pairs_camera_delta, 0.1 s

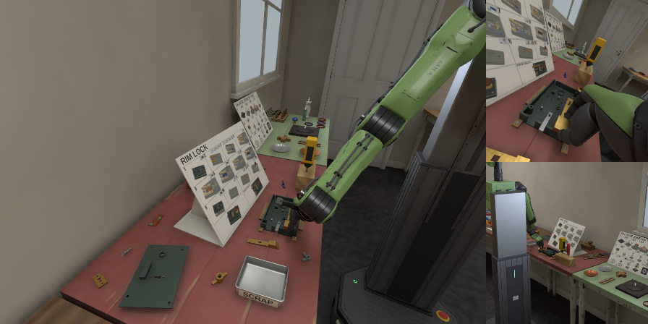R 154 197 734, -20 79 58, 33 -50 80, 12, tips 16 28 125, 16 65 126, 6 45 63, -10 43 56. Base. Camera 550, 3 -89 -45

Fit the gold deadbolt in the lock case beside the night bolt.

position x=-1 y=+1 z=+1 grip=-12 thumb thumb_x=+1 thumb_y=+18 thumb_z=-5 index index_x=+2 index_y=-19 index_z=-6 middle middle_x=+0 middle_y=+0 middle_z=+0 ring ring_x=+0 ring_y=+0 ring_z=+0 | base forward=+0 left=+0 turn_left=+0.0
